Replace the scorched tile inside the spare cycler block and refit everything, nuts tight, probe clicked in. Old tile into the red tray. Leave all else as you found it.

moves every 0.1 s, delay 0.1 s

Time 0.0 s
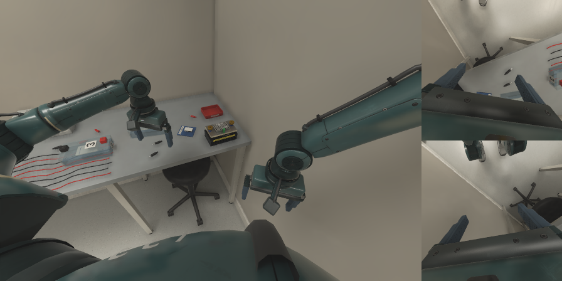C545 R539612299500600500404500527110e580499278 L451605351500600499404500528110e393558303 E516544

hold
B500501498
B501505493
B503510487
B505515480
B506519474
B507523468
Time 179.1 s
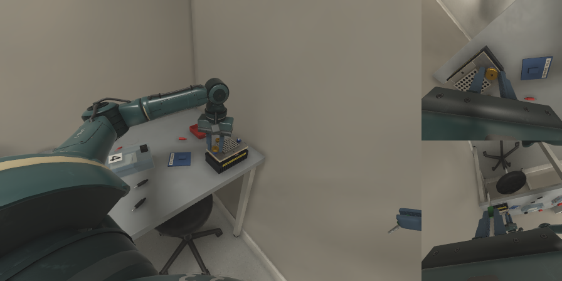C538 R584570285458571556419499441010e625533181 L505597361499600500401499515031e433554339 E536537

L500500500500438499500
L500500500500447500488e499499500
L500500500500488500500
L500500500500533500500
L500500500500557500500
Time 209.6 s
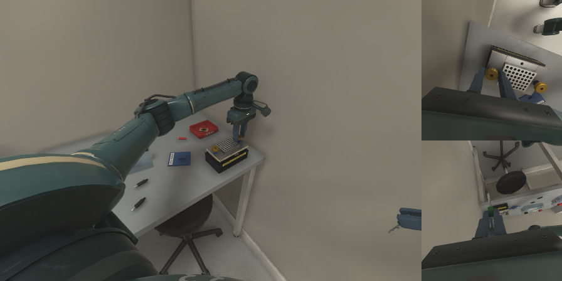C538 R584570285458571556419499441010e625533181 L529597378499600500426500433026e464553342 E536537

L500500500500557500500
L500500500500562500500
L500500499500561500494
L499500499500562500500e499495501
L499500499500561500500
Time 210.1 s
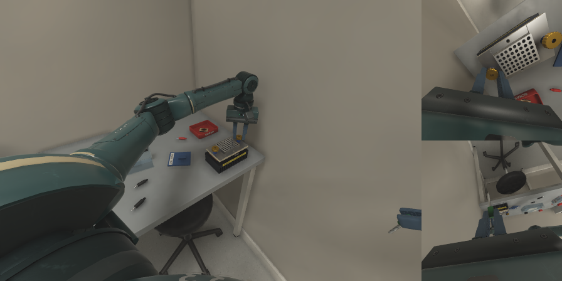C538 R584570285458571556419499441010e624533181 L529597378499600500404499528025e464552342 E536537

L499500500500554500510
L499500500500512500506
L499500500500466500500
L500500499500443500500e499501500
L500500500500439500500
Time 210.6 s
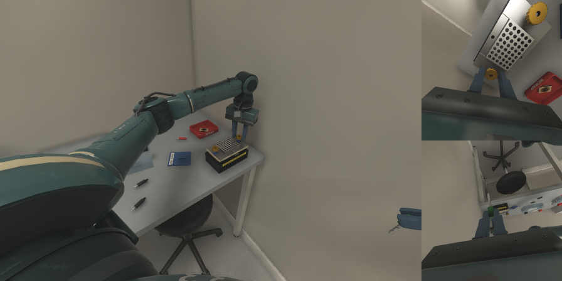C538 R584570285458571556419499441010e625533181 L529597378499600500411500546031e464551342 E536537

L500499500499439500500
L500500500499439500500
L500500500500438500500e500501500
L500500500500447500488
L500500500500489500500
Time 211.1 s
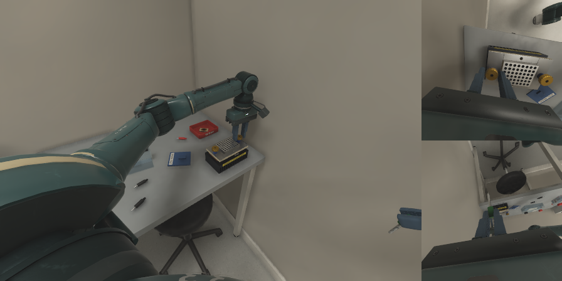C538 R584570285458571556419499441010e625533181 L529597378499600500419500442031e464553342 E536537

L500501500500533500500
L500501500500557500500
L500501500500562500500e498496500
L500501500500562500500
L499501500500562500500
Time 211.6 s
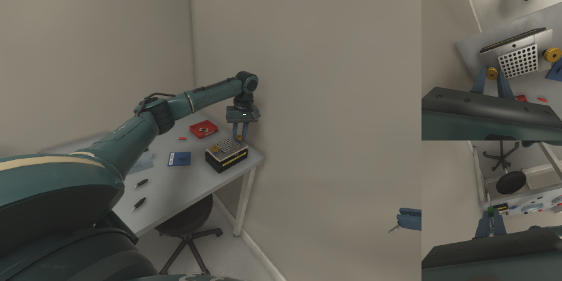C538 R584570285458571556419499441010e625533181 L529597378500600500400500505025e464552342 E536537

L499501500500562500500
L499501500501557500500e498495501
L499501500501537500500
hold
L499501500500502501500
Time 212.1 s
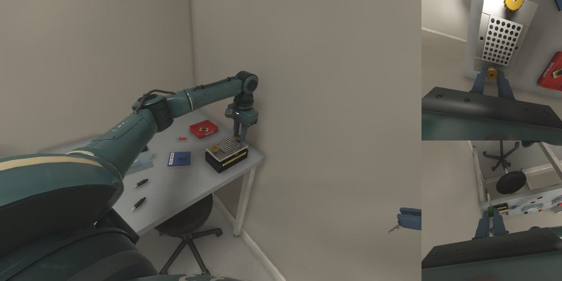C538 R584570285458571556419499441010e624533181 L529597378500600500441500581025e463550342 E536537

hold
hold
L499501500500475500510
L499501500500450500506
L499501500499439501500
L500500500499439500500
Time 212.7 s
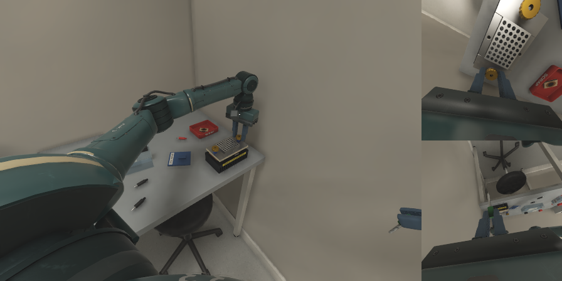C538 R584570285458571556419499441010e625533181 L529597378500600500417500556032e463551342 E536537

L500499500500439500500e500501500
L500499500500438500500
L500500500500438500500
L500501500500447500488
L500500500500488500500
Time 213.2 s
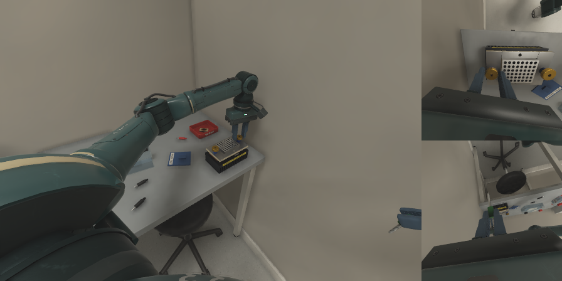C538 R584570285458571556419499441010e625533181 L529597378499600500413499450031e464552342 E536537

L500500500500533500500e500495501
L500500500500557500500
L500500500500561500500
L500500500500562500500
L499500500500562500500
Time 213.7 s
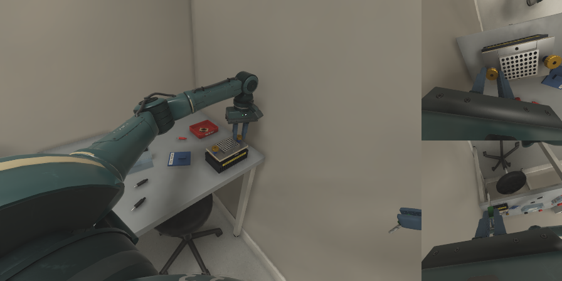C538 R584570285458571556419499441010e624533181 L529597378499600500400499494025e464552342 E536537

L499500500500561500500e498496500
L499500500500554500510
L499500500500512500506
L500499500500467500500
L500500500500443500500e499500500
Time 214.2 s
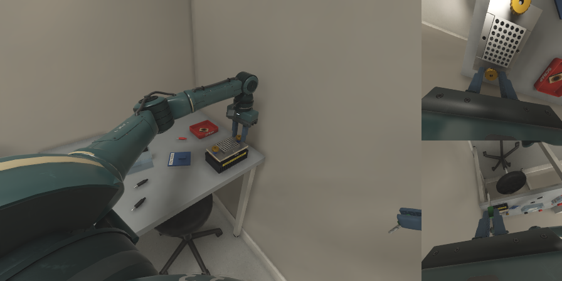C538 R584570285458571556419499441010e625533181 L529597378499600500429500570034e464551342 E536537

L500500500500438500500
L500500500500438500500
L500500499500439500500
L500500500500438500500
L500500500500447499488e500501501
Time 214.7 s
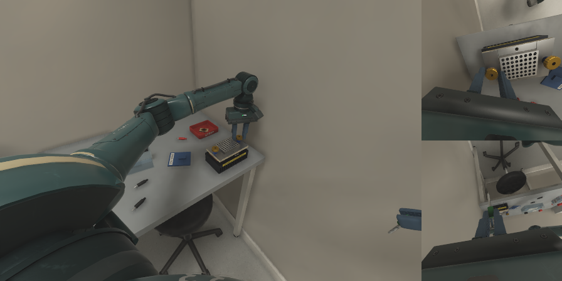C538 R584570285458571556419499441010e625533181 L529597378499600500405499470031e464552342 E536537

L500500500500489500500
L500500500500533500500
L500500500500557500500
L500500500500562500500
L500500500500562500500e498494500
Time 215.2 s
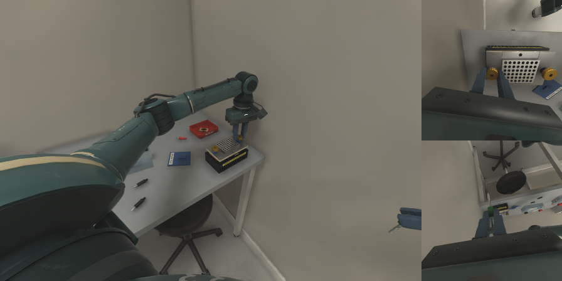C538 R584570285458571556419499441010e624533181 L529597378500600500404500472025e464552342 E536537

L499500499500562500500
L499500500500562500500
L499500500500553500510
L499500500500511500506
L499500500500466500500
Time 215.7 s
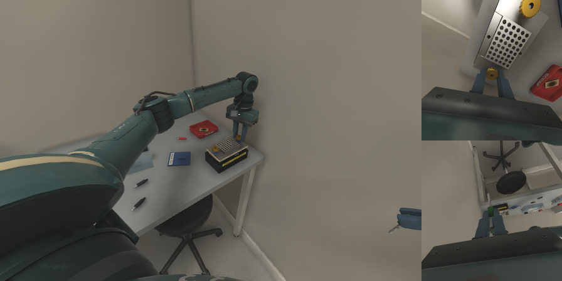C538 R584570285458571556419499441010e624533181 L529597378499600500430500572026e464551342 E536537

L500500499500443500500e501500501
L500499500500439500500
L500499500500439500500
L500500500499438500500
L500501500499438500500e501501500
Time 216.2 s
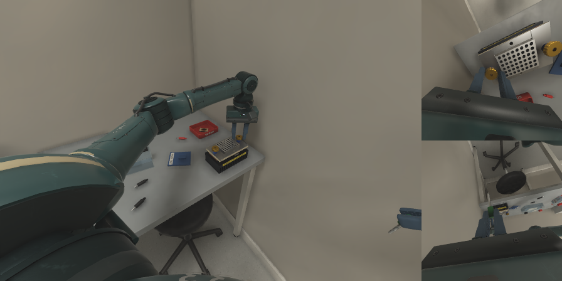C538 R584570285458571556419499441010e625533181 L529597378500600500400500493031e463552342 E536537

L500501500500446500488
L500500500500488500500
L500500500500533500500
L500500500500557500500
L500500500500561500500
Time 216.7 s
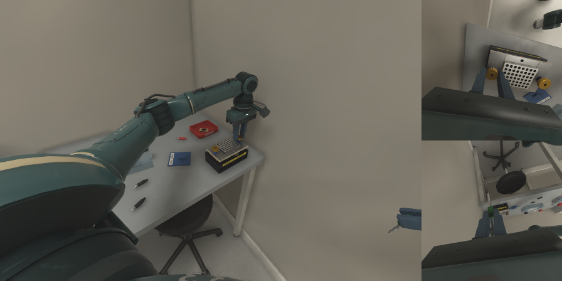C538 R584570285458571556419499441010e625533181 L529597378500600500412499452025e464552342 E536537

L500500500500562500500e499496500
L499500500500562500500
L499500500501562500500
L499500500501554500510
L499500500500511500506e498498500
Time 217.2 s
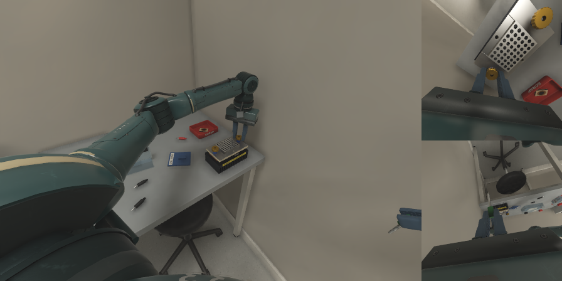C538 R584570285458571556419499441010e624533181 L529597378499600500419499558025e464551342 E536537

L499500500500466500500
L500499500500444500500
L500500500499439500500
L500500500499438500500e501500500
L500500500500438500500
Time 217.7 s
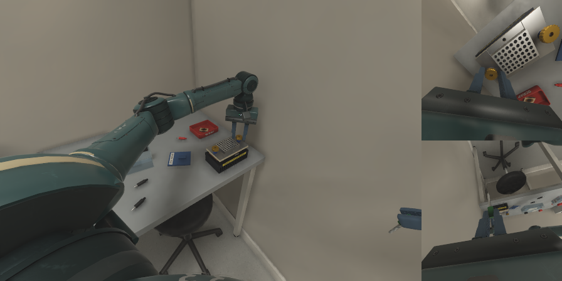C538 R584570285458571556419499441010e625533181 L529597378499600500401499516031e464552342 E536537

L500500500500439500500
L500500500500447500488
L501500500500488500500
L500500500500533500500
L500500500500557500500e498495500
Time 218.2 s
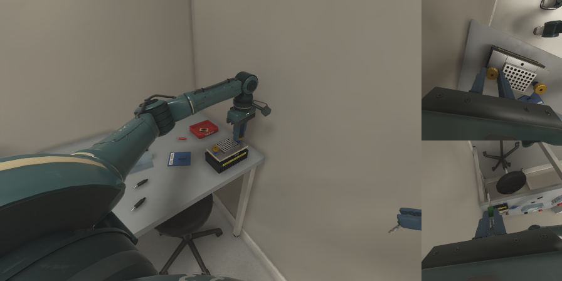C538 R584570285458571556419499441010e625533181 L529597378499600500423499437026e464553342 E536537

L500500500500561500500
L500500499500561500500
L500500499500562500500
L499500499500561500500e499495501
L499500500500557500500
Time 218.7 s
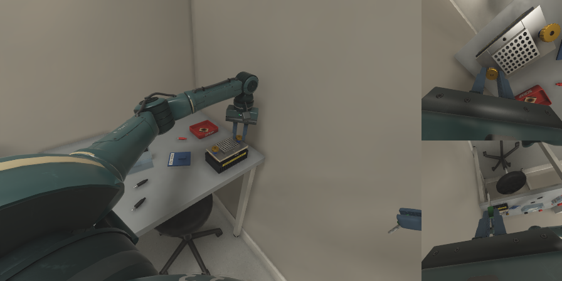C538 R584570285458571556419499441010e624533181 L529597378499600500408499539025e464551342 E536537

L499500500500536500500
L499500500500514500500
L499500500500503500500
hold
hold
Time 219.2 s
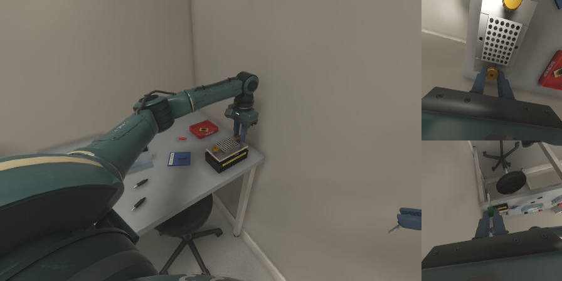C538 R584570285458571556419499441010e624533181 L529597378499600500442500581025e464550342 E536537

L498500500500474500510
L498500500500449500506
L499500500500439500500
L501500500500439500500e501500500
L501500500500438500500
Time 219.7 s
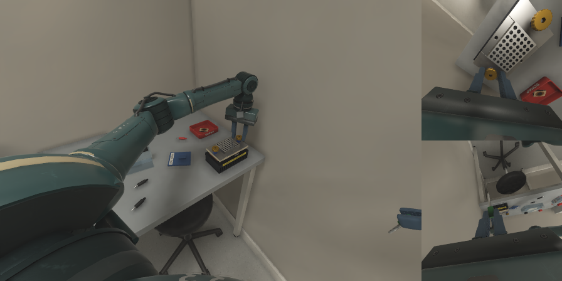C538 R584570285458571556419499441010e625533181 L529597378499600500407499537031e463552342 E536537

L500500500500439500500
L500500500499439499500
L500500500499447499484
L500500500500488500500e499499500
L500500500501534500500
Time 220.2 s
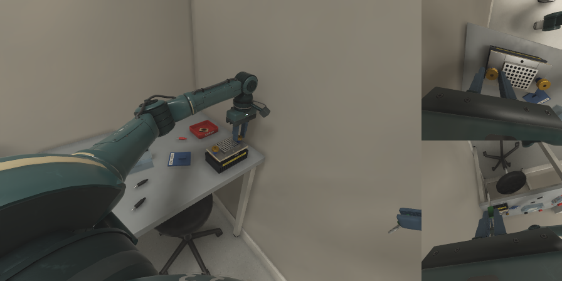C538 R584570285458571556419499441010e625533181 L529597378500600499424500435030e464553342 E536537

L500500500501557500500
L500500500500561500500
L500500500500562500500e499496500
L500500499501561500500
L499500500501562500500
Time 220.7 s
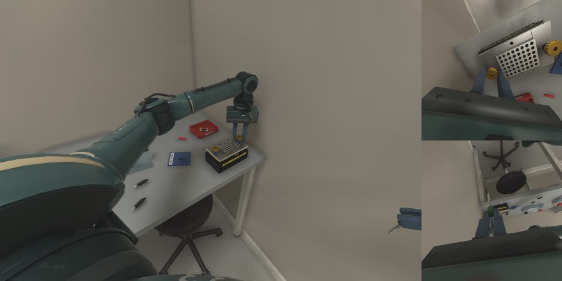C538 R584570285458571556419499441010e624533181 L529597378500600500401500516025e464551342 E536537

L499500500500554500510
L499500500500512500506e500496501
L499500500500467500500
L500500500500443500500
L500500500499438500500
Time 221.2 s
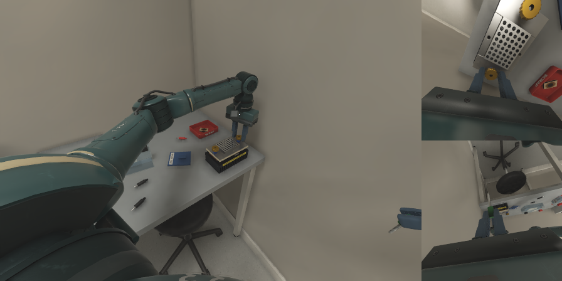C538 R584570285458571556419499441010e625533181 L529597378500600500417500556031e463550342 E536537

L500500500499438500500
L500500500500439500500e500501500
L500501500500439500500
L500500500500446500485
L500500500500488500500
